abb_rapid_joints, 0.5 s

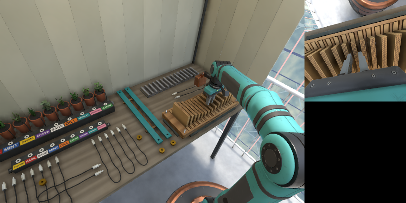R joints 22 -7 115 0 72 -36, 530 -192 88, 0 0 -100, -23 97 0, 19. Base. Camera -26 397 805, 66 -27 -70, -36 -93 3
MoveAbsJ [22.3,-7.2,114.9,0.2,72.3,-35.6], vmax, fine, tool0;
g_MoveTo 19.2;
Set_base [0.0,0.0,0.0];

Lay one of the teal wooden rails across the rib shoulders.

MoveAbsJ [12.8,-9.6,111.1,1.9,73.8,-26.4], vmax, fine, tool0;
Set_base [0.1,0.2,0.0];
